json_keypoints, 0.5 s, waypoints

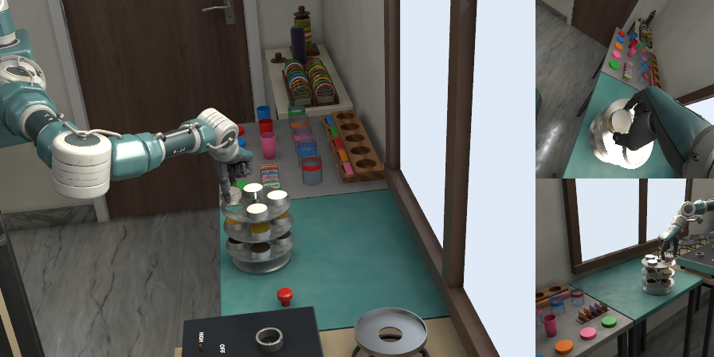R 464 -244 996, 0 0 -100, 51 86 0, 28, tips 15 16 124, 15 74 125, 7 45 63, -10 42 56, -22 41 51. Base. Camera 125 -1631 1745, 26 85 -46, 94 -34 -9
{"arm": {"points": [465.1, -244.2, 1115.5, 452.2, -264.6, 995.5, 476.7, -223.0, 995.5], "thumb": [14.6, 16.3, 124.2], "index": [14.8, 74.4, 125.0], "middle": [6.5, 44.8, 62.8], "ring": [-10.4, 42.4, 56.0], "little": [-21.8, 41.4, 51.1]}, "base": [0.0, 0.0, 0.000]}

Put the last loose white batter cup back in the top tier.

{"arm": {"points": [467.9, -244.1, 1112.5, 459.5, -258.2, 992.4, 476.4, -229.4, 992.5], "thumb": [14.9, 27.4, 123.2], "index": [16.0, 63.2, 123.0], "middle": [6.5, 44.6, 63.0], "ring": [-10.5, 42.3, 55.6], "little": [-20.8, 40.0, 52.3]}, "base": [0.2, 0.0, 0.000]}
